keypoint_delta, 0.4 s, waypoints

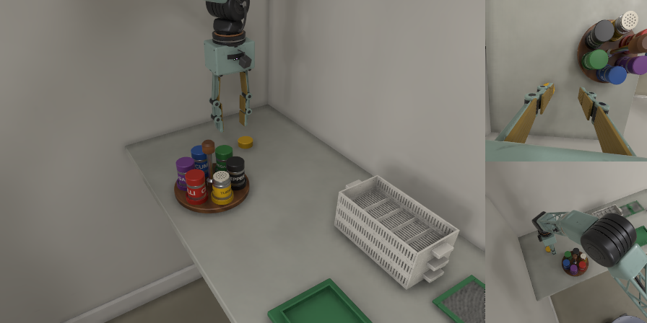R -49 568 1045, -1 100 -2, -88 -2 -47, 67. Camera 694, -2 57 82, 100 3 0

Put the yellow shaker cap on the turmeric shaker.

R538549544504498504504502504
